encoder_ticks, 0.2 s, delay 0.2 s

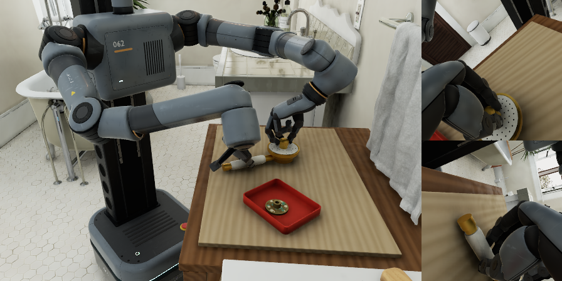R joints 60 20 -36 69 105 -100 -119, 552 52 33, 5 54 -84, -96 27 11, 15, tips 16 25 124, 25 58 124, 6 55 124, -14 43 56. L joints 73 46 -57 69 118 -103 -96, 585 161 70, 0 0 -100, 74 67 0, 9, tips 16 -32 123, 24 -51 122, 6 -64 125, -14 -43 57. Torso joints 514. Camera 1071 -498 490, -68 56 -47, 64 77 -1
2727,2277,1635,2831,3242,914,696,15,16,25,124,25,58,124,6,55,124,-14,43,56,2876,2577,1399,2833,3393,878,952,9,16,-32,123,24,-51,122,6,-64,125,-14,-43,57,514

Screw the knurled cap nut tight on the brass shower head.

2728,2275,1634,2829,3242,914,696,0,21,54,114,24,44,118,6,41,116,-13,43,56,2891,2545,1393,2796,3378,826,886,0,20,-66,107,24,-44,119,6,-41,113,-13,-43,57,513
